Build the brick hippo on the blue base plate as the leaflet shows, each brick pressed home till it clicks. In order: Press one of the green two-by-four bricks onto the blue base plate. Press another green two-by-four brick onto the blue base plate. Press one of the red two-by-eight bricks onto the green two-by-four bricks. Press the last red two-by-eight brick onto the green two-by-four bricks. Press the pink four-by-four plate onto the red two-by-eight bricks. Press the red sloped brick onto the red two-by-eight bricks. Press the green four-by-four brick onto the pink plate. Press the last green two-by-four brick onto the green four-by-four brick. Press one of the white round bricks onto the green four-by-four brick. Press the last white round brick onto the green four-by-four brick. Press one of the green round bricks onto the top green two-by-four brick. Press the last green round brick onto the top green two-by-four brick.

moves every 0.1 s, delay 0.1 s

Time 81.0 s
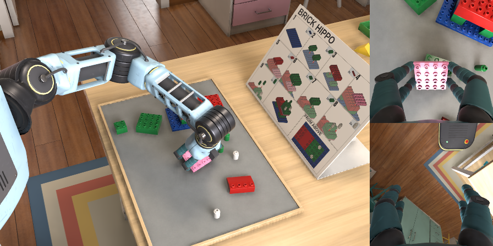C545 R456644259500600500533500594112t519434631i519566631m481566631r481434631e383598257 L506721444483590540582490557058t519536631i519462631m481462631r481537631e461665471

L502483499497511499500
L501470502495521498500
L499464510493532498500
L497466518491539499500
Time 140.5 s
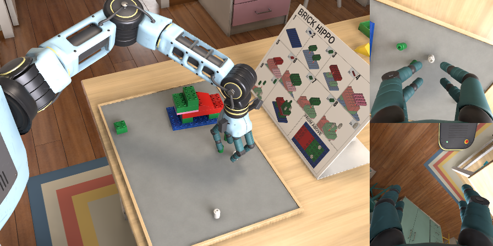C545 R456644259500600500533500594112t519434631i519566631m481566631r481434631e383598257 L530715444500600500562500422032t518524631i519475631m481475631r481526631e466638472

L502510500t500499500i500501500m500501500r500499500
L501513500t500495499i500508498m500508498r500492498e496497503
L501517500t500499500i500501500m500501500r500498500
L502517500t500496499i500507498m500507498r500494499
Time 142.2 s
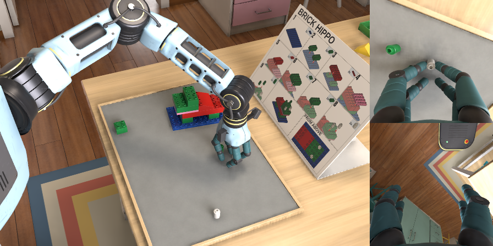C545 R456644259500600500533500594112t519434631i519566631m481566631r481434631e383598257 L530723444500600500562499422012t518513632i519485632m481487631r481514631e469635469

Lm500505500r500496500
Li500501499m500505500r500496500
Lm500505500r500496500
Lm500504500r500496500
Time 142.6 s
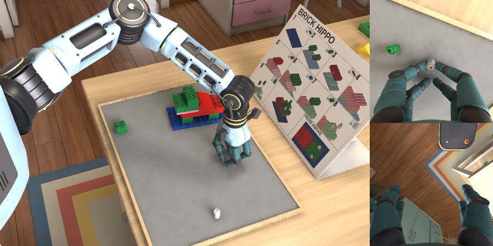C545 R456644259500600500533500594112t519434631i519566631m481566631r481434631e383598257 L530723444500600500562500422013t518514631i519484631m481492631r481510631e469635469

Lr500496500
Lr500495500
Lt500497499i500506498m500506497r500495498
Lt500493498i500512496m500511495r500490495
L502499500t500490496i500516494m500515492r500487492
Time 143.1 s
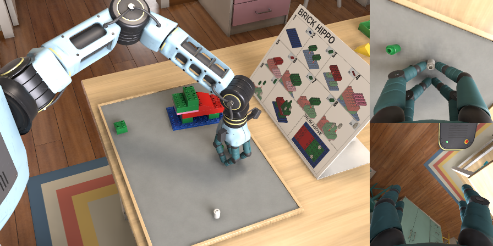C545 R456644259500600500533500594112t519434631i519566631m481566631r481434631e383598257 L530723444500600500562500422012t518514631i519485631m481494631r481507631e469635469

L501494501i500514494r500487493
L497484505i500514494m500515492
L491474511501502501500
L479468522501505501500m500514493
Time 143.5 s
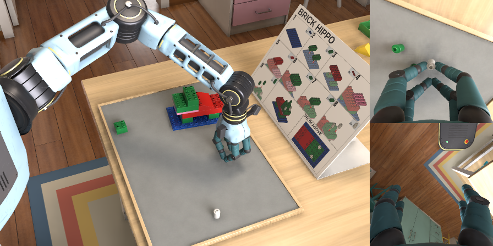C545 R456644259500600500533500594112t519434631i519566631m481566631r481434631e383598257 L529719445500600500562499422010t518513630i519486631m481495631r481506630e468635470

L469467530501508501500
L462469536500510501500
L460471538500512502500
L459472540501513502500e444563511
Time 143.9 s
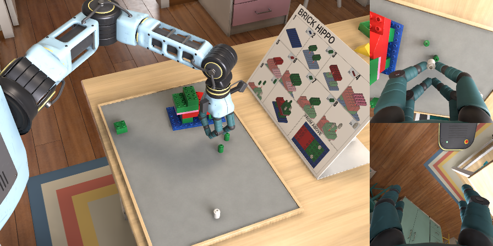C545 R456644259500600500533500594112t519434631i519566631m481566631r481434631e383598257 L518707456501600500554499416010t518512630i519486631m481495631r481506630e452644481

L458473541502512502500e449550504
L456475542502511502500e452536501
L457480541502510502500e455522501
L466494533502508503500e460512501
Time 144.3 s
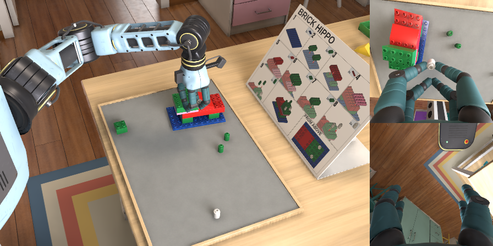C545 R456644259500600500533500594112t519434631i519566631m481566631r481434631e384598257 L503697470501600500542500409010t518512630i519486631m481495631r481506630e435662484

L477509522502506502500e468507500
L489513511
hold
L500503501t500494498i500510496m500510495r500491496
